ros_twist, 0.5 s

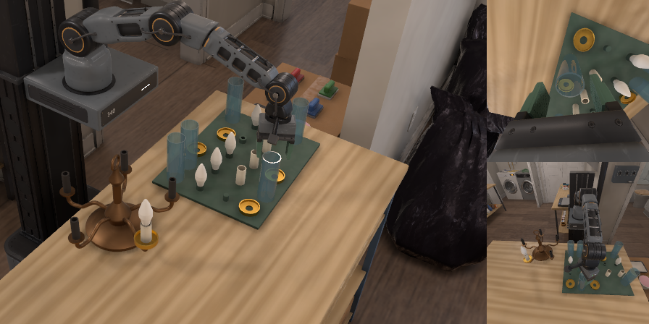R 691 9 183, 7 -12 -99, -86 -50 0, 70. Base. Camera 1191 -1239 1259, -33 69 -64, 87 49 9

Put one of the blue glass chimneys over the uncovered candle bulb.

twist: {linear: {x: -0.008, y: 0.003, z: -0.021}, angular: {x: 0.00, y: 0.00, z: 0.00}}
gripper: {position: 0.070}
cmd_vel: {linear: {x: 0.000, y: 0.000}, angular: {z: 0.000}}
